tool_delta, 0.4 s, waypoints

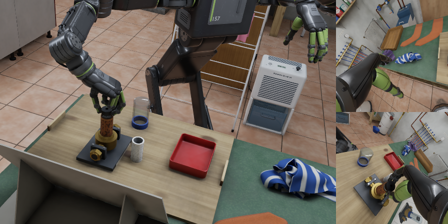R -103 605 842, 1 100 -1, 100 -1 8, 24, tips 14 26 124, 24 65 125, 6 65 125, -10 43 56, -22 41 51. L 457 415 989, 0 100 0, -43 0 90, 96, tips 15 12 123, 21 -106 124, 4 -106 125, -13 -107 122, -28 -104 102. Base. Camera 777, 7 57 82, 99 -12 0

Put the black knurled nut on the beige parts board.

R502500499500501491485t503523493i497487496m500489496r500500500l500500500 L500501499500500500500 B500500500
